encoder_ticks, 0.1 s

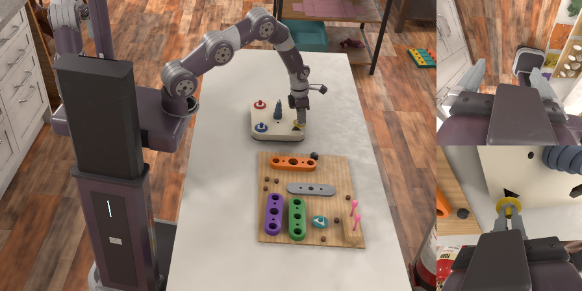R joints 55 56 0 92 -8 22 -156, 330 -601 89, 5 -17 -99, 95 30 -1, 14. L joints 24 18 15 91 0 55 -24, 436 353 288, 0 0 -100, 0 -100 0, 94. Torso joints 731. Base. Camera -1220 -594 1219, 75 16 -64, 22 -98 1
2678,2685,2053,3094,1955,2303,275,14,2319,2258,2223,3084,2048,2676,1777,94,731,0,0,2048

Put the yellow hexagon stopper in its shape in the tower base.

2607,2722,2037,3024,1975,2344,252,8,2319,2258,2223,3084,2048,2676,1777,94,731,0,0,2048
